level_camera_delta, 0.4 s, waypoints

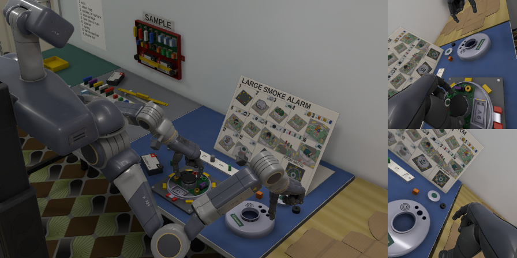R 242 958 1110, 0 100 0, 69 0 72, 48, tips 15 3 125, 15 90 126, 6 43 74, -10 40 66, -21 39 60. L -23 1006 1336, 2 100 0, -100 2 7, 34, tips 15 -13 125, 15 -79 125, 6 -45 63, -10 -43 56, -22 -42 51. Base. Camera 1070, 0 53 85, 100 1 0

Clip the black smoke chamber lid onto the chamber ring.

R500500500500500500500t500500500i500500500m500500500r500500500l500500500 L500498501500500500493t500492500i500507500m500501512r500503510l501502509
